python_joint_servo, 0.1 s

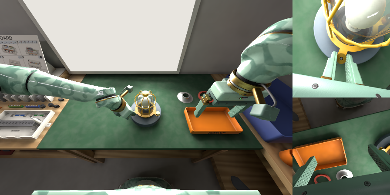R joints 106 62 -79 137 -118 123 -146, 339 -234 243, 0 0 -100, 0 100 0, 110. L joints 105 35 -120 120 -134 52 32, 453 75 71, 28 -34 -90, -79 -62 -1, 19. Torso joints 294. Base. Head 0 49. Camera 162 -1 526, 66 0 -75, 0 -100 0
right.servo_j([1.849, 1.078, -1.379, 2.395, -2.054, 2.145, -2.541])
right.gripper.move(0.110)
left.servo_j([1.840, 0.611, -2.102, 2.091, -2.337, 0.907, 0.562])
left.gripper.move(0.019)
torso.move(0.294)
base.move(0.000, 0.000, 0.000)
head.move(-0.001, 0.851)

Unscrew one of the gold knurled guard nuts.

right.servo_j([1.850, 1.078, -1.378, 2.396, -2.053, 2.146, -2.541])
left.servo_j([1.779, 0.551, -2.035, 2.133, -2.572, 1.194, 0.969])
left.gripper.move(0.000)
